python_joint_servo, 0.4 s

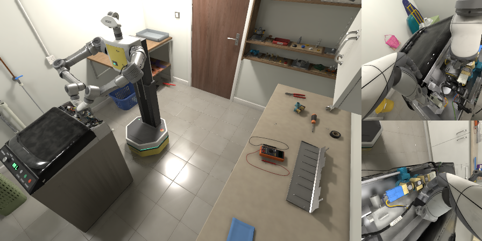R joints 65 41 -79 110 54 -54 -35, 632 -25 954, 58 -13 -81, -30 89 -36, 16, tips 16 37 133, 25 69 135, 9 69 135, -11 45 61. L joints 88 61 -107 118 42 -37 73, 638 130 1034, 0 -1 -100, -85 52 0, 16, tips 16 -28 123, 18 -73 124, 7 -47 80, -11 -43 71. Torso joints 819. Base. Camera 1074 1279 1928, -59 -41 -70, -54 84 -3
right.servo_j([1.127, 0.718, -1.381, 1.927, 0.941, -0.934, -0.602])
right.gripper.move(0.016)
right.move_thumb(0.016, 0.037, 0.133)
right.move_index(0.025, 0.069, 0.135)
right.move_middle(0.009, 0.069, 0.135)
right.move_ring(-0.011, 0.045, 0.061)
left.servo_j([1.535, 1.061, -1.863, 2.062, 0.727, -0.645, 1.274])
left.gripper.move(0.016)
left.move_thumb(0.016, -0.028, 0.123)
left.move_index(0.018, -0.073, 0.124)
left.move_middle(0.007, -0.047, 0.080)
left.move_ring(-0.011, -0.043, 0.071)
torso.move(0.819)
base.move(0.000, 0.000, 0.000)

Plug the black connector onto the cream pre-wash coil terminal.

right.servo_j([1.139, 0.716, -1.324, 1.874, 1.140, -0.927, -0.565])
right.gripper.move(0.001)
right.move_thumb(0.019, 0.068, 0.119)
right.move_index(0.023, 0.055, 0.129)
right.move_middle(0.006, 0.049, 0.126)
right.move_ring(-0.011, 0.047, 0.060)
left.servo_j([1.535, 1.060, -1.863, 2.061, 0.728, -0.644, 1.273])
left.move_index(0.017, -0.073, 0.124)
left.move_middle(0.007, -0.047, 0.079)
